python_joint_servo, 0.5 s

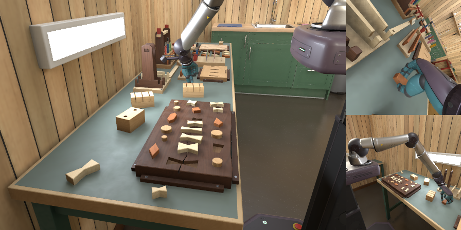R joints 35 83 -1 56 120 -41 -87, 504 -453 22, -24 -2 -97, 9 -100 0, 21, tips 15 29 124, 23 66 125, 6 65 125, -10 40 59, -21 40 53. Torso joints 888. Base. Camera 354 763 429, 18 -88 -43, -98 -19 -1
arm.servo_j([0.612, 1.454, -0.023, 0.980, 2.095, -0.710, -1.526])
arm.gripper.move(0.021)
arm.move_thumb(0.015, 0.029, 0.124)
arm.move_index(0.023, 0.066, 0.125)
arm.move_middle(0.006, 0.065, 0.125)
arm.move_ring(-0.010, 0.040, 0.059)
arm.move_little(-0.021, 0.040, 0.053)
torso.move(0.888)
base.move(0.000, 0.000, 0.000)

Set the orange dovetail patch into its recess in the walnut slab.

arm.servo_j([0.569, 1.276, -0.055, 1.213, 2.050, -0.637, -1.489])
arm.gripper.move(0.006)
arm.move_thumb(0.016, 0.041, 0.121)
arm.move_index(0.023, 0.060, 0.124)
arm.move_middle(0.006, 0.059, 0.123)
arm.move_ring(-0.010, 0.041, 0.057)
arm.move_little(-0.021, 0.041, 0.051)
